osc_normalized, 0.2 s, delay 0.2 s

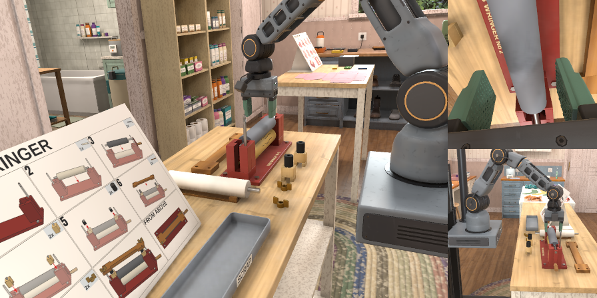R 487 -170 149, 0 0 -100, 100 0 0, 62. Base. Camera 145 838 420, 40 -85 -34, -91 -40 -6

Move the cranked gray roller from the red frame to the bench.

[-0.001, -0.001, -0.108, 0.000, 0.000, 0.000, -0.33, 0.000, 0.000, 0.000]
